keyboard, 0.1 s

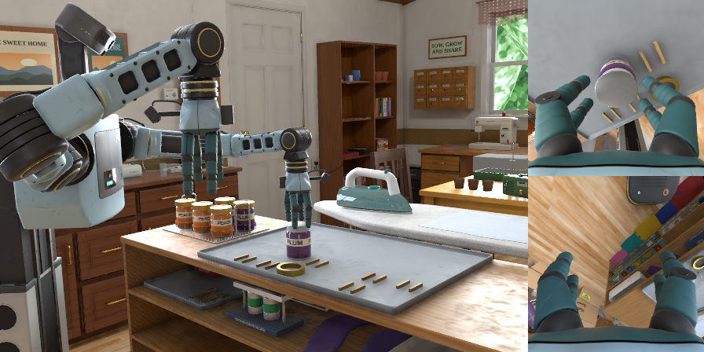R -104 130 886, 0 100 0, 0 0 100, 112, tips 19 -66 131, 19 66 131, -19 66 131, -19 -66 131. L 81 332 1447, 0 100 0, 15 0 -99, 67, tips 18 42 131, 19 -42 131, -19 -42 131, -19 42 131. Base. Camera 445, -1 14 99, 100 4 0

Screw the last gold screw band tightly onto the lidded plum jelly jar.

L> r4 e2 x1 ring 0 -1 0
